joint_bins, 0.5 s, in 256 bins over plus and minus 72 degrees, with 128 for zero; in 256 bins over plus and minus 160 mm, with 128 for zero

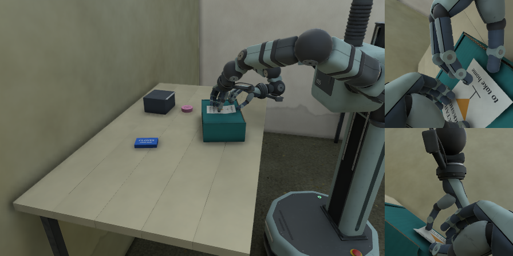R joints 84 29 84 137 68 97 -6, 462 -17 101, 69 35 -64, 68 1 74, 21, tips 14 22 105, 17 56 105, 3 55 105, -11 56 102. L joints 120 20 57 94 24 -18 -91, 531 -16 93, 23 0 -97, -10 99 -2, 37, tips 12 -14 104, 17 -64 105, 3 -65 105, -10 -65 102. Torso joints 619. Base. Camera 658 1010 525, -2 -89 -45, -100 3 -2

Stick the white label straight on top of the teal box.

139 130 117 136 128 127 138 82 127 129 128 128 128 128 128 128 128 128 128 128 128 128 128 128 128 128 128 126 128 128 128 128 128 128 128 128 128 128 128 128 128 128 128 128
